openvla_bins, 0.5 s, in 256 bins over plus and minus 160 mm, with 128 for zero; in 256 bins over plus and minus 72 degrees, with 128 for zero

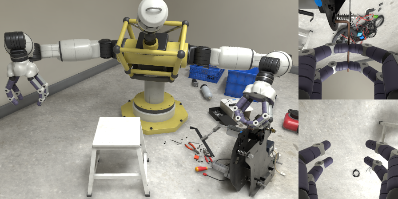R -674 0 1435, -2 88 48, 100 2 -1, 105, tips 29 -65 234, 29 65 235, -29 65 235, -29 -65 235. L 493 137 1274, -36 93 -9, 70 21 -68, 0, tips 29 11 210, 29 -10 210, -29 -10 210, -29 11 211. Camera 1221, 2 -87 -49

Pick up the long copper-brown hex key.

128 128 128 128 128 128 133 128 128 128 128 128 128 128 128 128 128 128 128 142 138 145 105 121 150 0 128 128 128 128 128 128 128 128 128 128 128 128
